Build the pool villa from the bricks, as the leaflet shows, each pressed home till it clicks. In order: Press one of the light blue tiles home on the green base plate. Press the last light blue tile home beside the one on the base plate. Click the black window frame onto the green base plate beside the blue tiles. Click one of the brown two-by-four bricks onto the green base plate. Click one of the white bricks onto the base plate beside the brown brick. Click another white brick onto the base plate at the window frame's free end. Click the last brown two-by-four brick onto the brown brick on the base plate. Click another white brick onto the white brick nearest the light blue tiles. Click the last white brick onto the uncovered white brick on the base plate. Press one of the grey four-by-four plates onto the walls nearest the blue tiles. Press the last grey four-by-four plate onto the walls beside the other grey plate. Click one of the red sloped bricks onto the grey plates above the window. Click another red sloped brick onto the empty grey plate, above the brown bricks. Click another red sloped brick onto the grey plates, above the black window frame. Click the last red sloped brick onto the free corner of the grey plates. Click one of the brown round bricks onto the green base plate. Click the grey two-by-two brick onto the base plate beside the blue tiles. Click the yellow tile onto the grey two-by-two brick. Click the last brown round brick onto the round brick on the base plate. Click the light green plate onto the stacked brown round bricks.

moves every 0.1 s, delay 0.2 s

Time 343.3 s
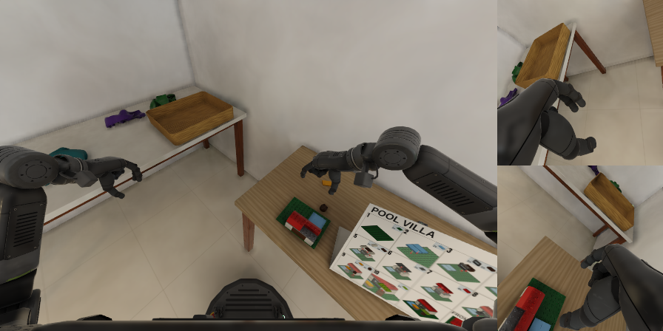C547 R553607327501600500426500567055t515499625i515594625m506544574r490540566l478539559e629578262 L407606324500600501474501403049t515486625i524421625m506421625r490460566l478461559e384610245 E500547

hold
R501500500
B502497494
B505492484
B508486472
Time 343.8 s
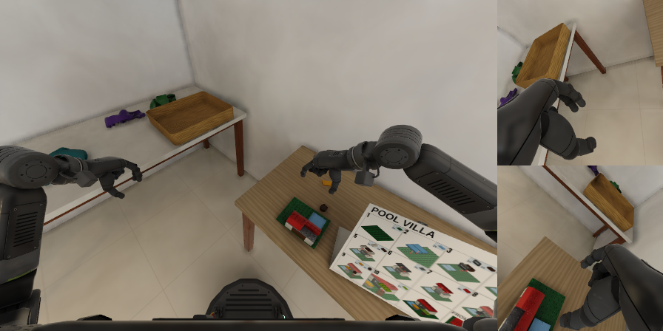C547 R553606327500600500426500567055t515499625i515594625m506544574r490540566l478539559e629578262 L407606324500600501474501403049t515486625i524421625m506421625r490460566l478461559e384610245 E500547

B510481461
B513476451
B516472442
B518467433
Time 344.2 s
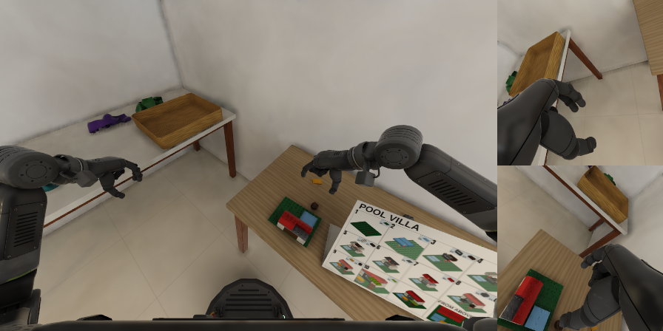C547 R554606327501600500426500567055t515499625i515594625m506544574r490540566l478539559e630578263 L408607324501600501474501403049t515486625i524421625m506421625r490460566l478461559e385610246 E500547

B519464428
B519462424
B520460421
B520460420
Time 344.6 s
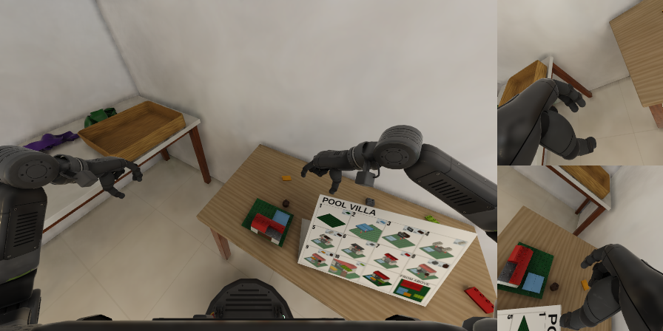C547 R554606327501600500426500567055t515499625i515594625m506544574r490540566l478539559e629578262 L408607324501600500474501403049t515486625i524421625m506421625r490460566l478461559e385610245 E500547

B521460420
B520462422
B519464427
B517467434
